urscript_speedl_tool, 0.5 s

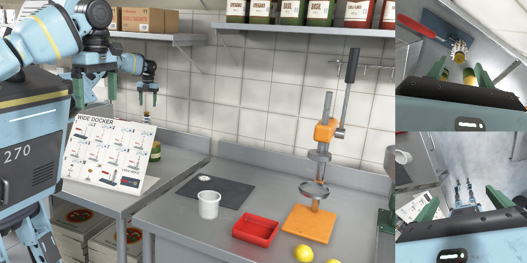R -249 194 871, 0 100 0, -43 0 -90, 110. L -258 432 1883, -1 100 1, 98 1 -20, 66. Base. Camera 684, 1 29 96, 100 -5 0

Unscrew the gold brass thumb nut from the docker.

speedl(in_tool([0.000, 0.000, 0.000, 0.00, 0.00, 0.00]), a=5) # right
rq_move(0) # right
speedl(in_tool([-0.014, -0.005, 0.069, 0.01, 0.00, 0.00]), a=5) # left
rq_move(147) # left
set_base([0.000, 0.000, 0.000])
